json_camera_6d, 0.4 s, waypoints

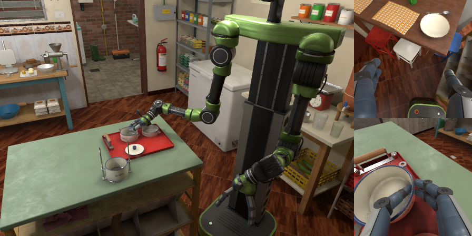R -300 71 1705, -82 50 29, 2 -48 88, 2, tips 0 -9 146, 12 11 147, -12 10 147. L 225 371 1019, -35 94 0, -75 -28 60, 126, tips 0 75 145, 12 -74 147, -12 -74 147. Base. Camera 1814, 2 -88 -48
{"right": {"position": [-0.300, 0.071, 1.705], "rotation": [-0.578, -0.721, -0.384, 0.020, -0.482, 0.876], "gripper": 0.002, "thumb": [0.000, -0.009, 0.146], "index": [0.012, 0.011, 0.147], "middle": [-0.012, 0.010, 0.147]}, "left": {"position": [0.225, 0.371, 1.019], "rotation": [-0.559, -0.214, -0.801, -0.750, -0.281, 0.599], "gripper": 0.126, "thumb": [0.000, 0.075, 0.145], "index": [0.012, -0.074, 0.147], "middle": [-0.012, -0.074, 0.147]}, "base": [0.000, 0.000, 0.000]}

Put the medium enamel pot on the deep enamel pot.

{"right": {"position": [-0.300, 0.064, 1.701], "rotation": [-0.577, -0.721, -0.384, 0.020, -0.482, 0.876], "gripper": 0.001, "thumb": [0.000, 0.012, 0.134], "index": [0.012, -0.005, 0.140], "middle": [-0.012, -0.006, 0.140]}, "left": {"position": [0.224, 0.371, 1.019], "rotation": [-0.559, -0.215, -0.801, -0.750, -0.281, 0.599], "gripper": 0.126, "thumb": [0.000, 0.075, 0.145], "index": [0.012, -0.074, 0.147], "middle": [-0.012, -0.074, 0.147]}, "base": [0.000, 0.000, 0.000]}
